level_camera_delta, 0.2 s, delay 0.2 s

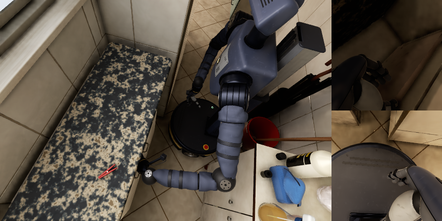R 333 1104 574, 44 69 -57, -53 71 46, 96, tips 15 -12 123, 21 106 124, 4 106 125, -13 107 122, -28 104 102. L -98 882 208, -34 83 44, 51 56 -66, 36, tips 13 -21 124, 21 -71 125, 5 -72 125, -12 -72 122, -28 -74 109. Camera 1585, 9 90 43, 99 -10 0

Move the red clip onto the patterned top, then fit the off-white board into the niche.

R500500500t500500500i500500500m500500500r500500500 L504498499500500501507t499505500i500491500m499491501r500492500l500491500
